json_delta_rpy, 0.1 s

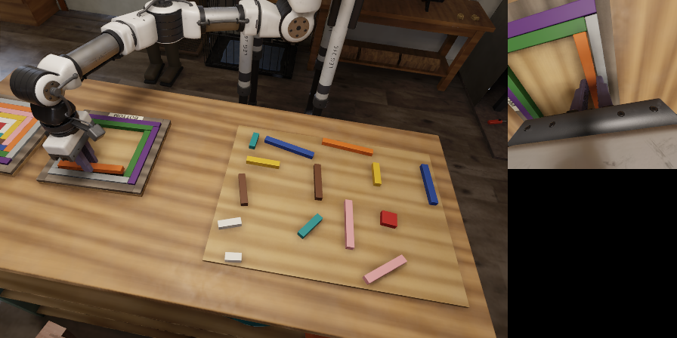R 737 -425 49, 0 5 -100, 100 6 0, 16. Base. Camera 1125 13 641, -61 -6 -79, -17 98 6

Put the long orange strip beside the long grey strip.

{"arm": {"position": {"x": 0.5, "y": 0.4, "z": -1.8}, "rotation": {"roll": -1.1, "pitch": 0.0, "yaw": 0.0}, "grip": 0.08}}
